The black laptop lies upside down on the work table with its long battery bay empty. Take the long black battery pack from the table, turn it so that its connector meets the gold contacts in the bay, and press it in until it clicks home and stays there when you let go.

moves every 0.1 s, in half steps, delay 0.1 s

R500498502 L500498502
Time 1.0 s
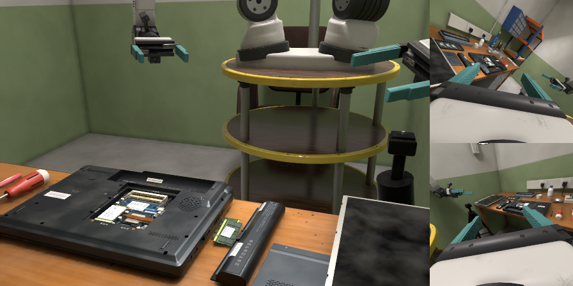C520 R466537512534513407406495465110e457441580 L569536425402512481478463591110e636448474

L498500498500498498500
L491504495499496496494
R502500502 L480508487501492494500
L468512476503486490489
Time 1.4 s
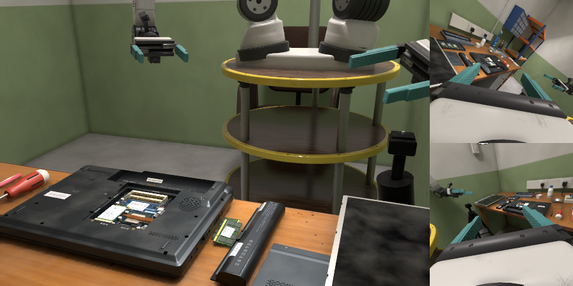C520 R466537512534513407406495465110e457441580 L566537424403515478474464590104e634447474

L453518468502482484500
L444524462501478480493
L439528458503474477500
L439530456504472475494
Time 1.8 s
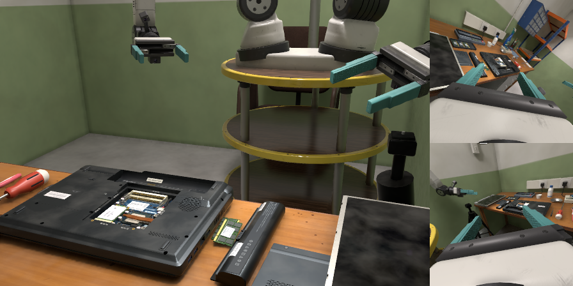C520 R466537512534513407406495465110e457441580 L554543415411528464456467583091e625443474

L439534458502472475500
L442538460502472475493
L444542462502472475500
L444542464502472475493
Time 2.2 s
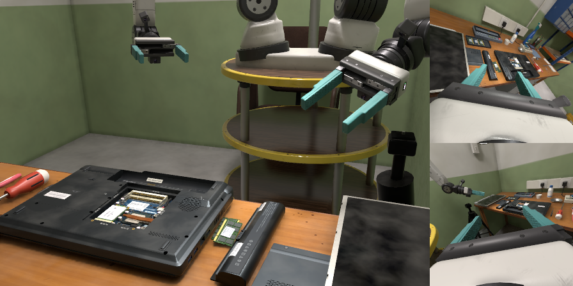C520 R466537512534513407406495465110e457441580 L541551406426544448435475572078e611441473

L444546466502472475500
L447550469502472475493
L454546474503474477500e374514512
L465540483503478481500e364516526
